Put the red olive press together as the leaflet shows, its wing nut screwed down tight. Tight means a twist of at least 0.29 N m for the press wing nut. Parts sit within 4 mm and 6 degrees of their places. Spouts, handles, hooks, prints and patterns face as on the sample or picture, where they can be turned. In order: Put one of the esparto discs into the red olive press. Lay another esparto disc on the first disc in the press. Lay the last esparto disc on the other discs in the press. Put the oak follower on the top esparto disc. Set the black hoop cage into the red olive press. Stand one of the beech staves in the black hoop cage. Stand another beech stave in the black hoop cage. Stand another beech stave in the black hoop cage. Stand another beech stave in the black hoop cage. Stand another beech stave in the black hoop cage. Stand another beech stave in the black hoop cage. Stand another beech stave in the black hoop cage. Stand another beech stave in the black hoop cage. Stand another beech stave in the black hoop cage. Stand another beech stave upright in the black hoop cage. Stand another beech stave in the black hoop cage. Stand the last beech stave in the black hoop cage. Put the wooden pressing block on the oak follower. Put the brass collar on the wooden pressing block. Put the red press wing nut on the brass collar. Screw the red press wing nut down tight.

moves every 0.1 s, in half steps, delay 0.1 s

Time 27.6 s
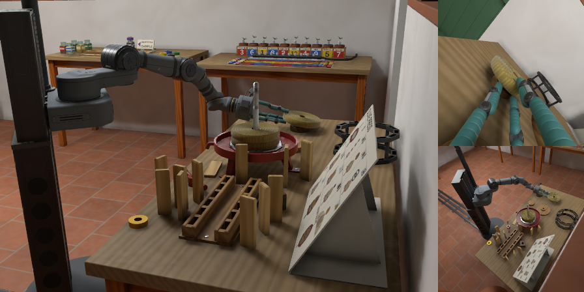C519 R563627711596519478518402496036e463572696

hold
hold
R498472494499502498500
R491446484498504496500
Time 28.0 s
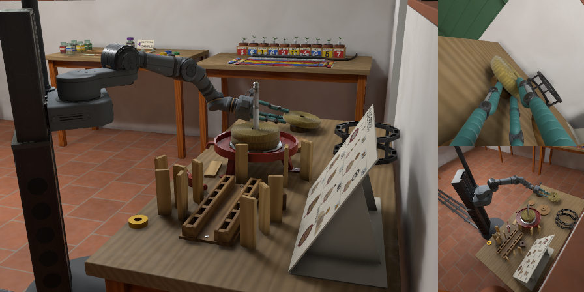C519 R563627710596519477519402496036e463572696

R482424462497510497500
R474418442497516497500
R466418428498522494500
R461422417498524494500
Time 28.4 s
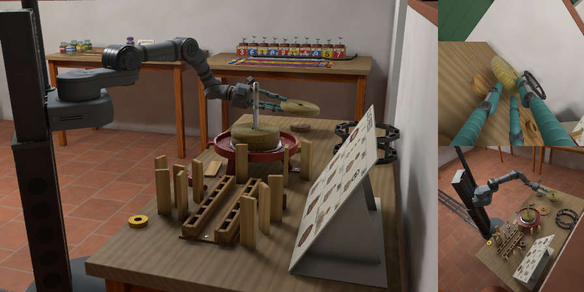C519 R559611701594518470517402496036e465554696

R459428411496524495500
R458430409495526493500
R456430410495526493500
R456432410496526495500
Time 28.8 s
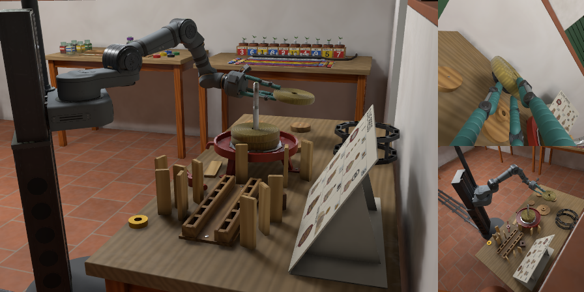C519 R550595682588514454514401496036e464536693

R455434408495526493500
R455434406495526493500
R455434408495526493500
R455436408495526493500
